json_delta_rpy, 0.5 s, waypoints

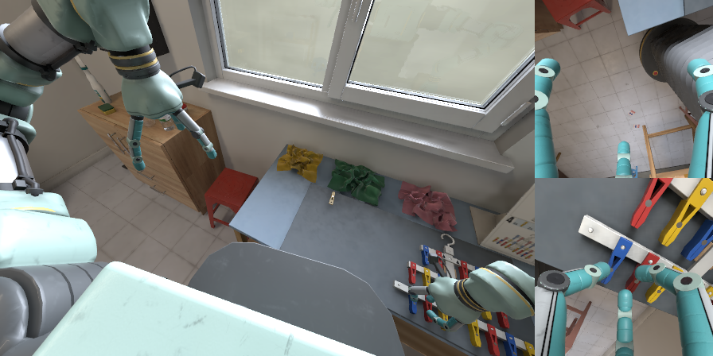R 277 -400 51, 0 -3 -100, -21 -98 3, 31, tips 0 -26 146, 18 13 145, -19 12 145. L 338 299 420, 0 0 -100, 0 -100 0, 142, tips 0 82 147, 71 -41 147, -71 -41 147. Base. Camera 96 21 675, 62 18 -76, 28 -96 0

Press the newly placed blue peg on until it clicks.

{"right": {"position": {"x": 14.4, "y": -14.6, "z": -19.3}, "rotation": {"roll": -7.9, "pitch": 2.3, "yaw": -0.1}, "grip": 0.27, "thumb": {"thumb_x": 0.0, "thumb_y": -1.6, "thumb_z": 0.2}, "index": {"index_x": 5.1, "index_y": 1.8, "index_z": 1.1}, "middle": {"middle_x": -5.5, "middle_y": 1.5, "middle_z": 2.0}}, "left": {"position": {"x": 1.0, "y": 1.0, "z": -0.6}, "rotation": {"roll": -0.1, "pitch": 0.1, "yaw": 0.0}}}
